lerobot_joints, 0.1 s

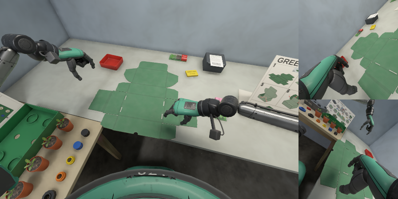R joints 44 69 -74 123 82 -28 -31, 350 -102 78, 7 20 -98, 33 92 21, 44, tips 15 6 125, 15 86 126, 6 44 73, -10 40 65, -21 39 59. L joints 23 53 -9 105 68 -69 -11, 515 295 199, 7 -8 -99, -86 50 -10, 44, tips 15 -6 125, 15 -86 126, 6 -43 74, -10 -40 65, -21 -39 59. Torso joints 303. Base. Head 1 51. Camera 104 2 568, 58 2 -82, 2 -100 0
{"right_j1.pos": 44.0, "right_j2.pos": 69.5, "right_j3.pos": -73.6, "right_j4.pos": 123.3, "right_j5.pos": 82.0, "right_j6.pos": -27.8, "right_j7.pos": -30.6, "right_grip.pos": 46, "right_thumb_x.pos": 15.2, "right_thumb_y.pos": 5.9, "right_thumb_z.pos": 125.3, "right_index_x.pos": 15.2, "right_index_y.pos": 85.9, "right_index_z.pos": 126.1, "right_middle_x.pos": 6.2, "right_middle_y.pos": 43.6, "right_middle_z.pos": 73.4, "right_ring_x.pos": -9.7, "right_ring_y.pos": 40.1, "right_ring_z.pos": 65.3, "right_little_x.pos": -21.4, "right_little_y.pos": 39.1, "right_little_z.pos": 59.2, "left_j1.pos": 22.7, "left_j2.pos": 53.2, "left_j3.pos": -9.1, "left_j4.pos": 105.4, "left_j5.pos": 68.1, "left_j6.pos": -68.6, "left_j7.pos": -11.1, "left_grip.pos": 46, "left_thumb_x.pos": 15.2, "left_thumb_y.pos": -5.5, "left_thumb_z.pos": 125.3, "left_index_x.pos": 15.5, "left_index_y.pos": -85.5, "left_index_z.pos": 126.1, "left_middle_x.pos": 6.0, "left_middle_y.pos": -43.4, "left_middle_z.pos": 73.8, "left_ring_x.pos": -9.7, "left_ring_y.pos": -40.1, "left_ring_z.pos": 65.2, "left_little_x.pos": -21.3, "left_little_y.pos": -39.2, "left_little_z.pos": 59.1, "t1.pos": 303.2, "forward.pos": 0.0, "left.pos": 0.0, "turn_left.pos": 0.0, "pan.pos": 1.4, "tilt.pos": 50.7}

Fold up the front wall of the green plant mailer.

{"right_j1.pos": 43.4, "right_j2.pos": 68.9, "right_j3.pos": -73.9, "right_j4.pos": 122.4, "right_j5.pos": 81.8, "right_j6.pos": -27.1, "right_j7.pos": -31.3, "right_grip.pos": 48, "right_thumb_x.pos": 15.3, "right_thumb_y.pos": 2.9, "right_thumb_z.pos": 124.3, "right_index_x.pos": 15.3, "right_index_y.pos": 90.9, "right_index_z.pos": 125.1, "right_middle_x.pos": 6.2, "right_middle_y.pos": 43.6, "right_middle_z.pos": 74.4, "right_ring_x.pos": -9.7, "right_ring_y.pos": 40.1, "right_ring_z.pos": 66.3, "right_little_x.pos": -21.4, "right_little_y.pos": 39.1, "right_little_z.pos": 60.2, "left_j1.pos": 26.7, "left_j2.pos": 45.9, "left_j3.pos": -15.6, "left_j4.pos": 95.0, "left_j5.pos": 70.1, "left_j6.pos": -63.9, "left_j7.pos": -26.4, "left_grip.pos": 48, "left_thumb_x.pos": 15.3, "left_thumb_y.pos": -1.5, "left_thumb_z.pos": 124.3, "left_index_x.pos": 15.5, "left_index_y.pos": -90.5, "left_index_z.pos": 125.1, "left_middle_x.pos": 6.0, "left_middle_y.pos": -43.4, "left_middle_z.pos": 74.8, "left_ring_x.pos": -9.7, "left_ring_y.pos": -40.1, "left_ring_z.pos": 66.2, "left_little_x.pos": -21.3, "left_little_y.pos": -39.2, "left_little_z.pos": 60.2, "t1.pos": 303.2, "forward.pos": 0.0, "left.pos": 0.1, "turn_left.pos": 0.0, "pan.pos": 1.4, "tilt.pos": 50.7}
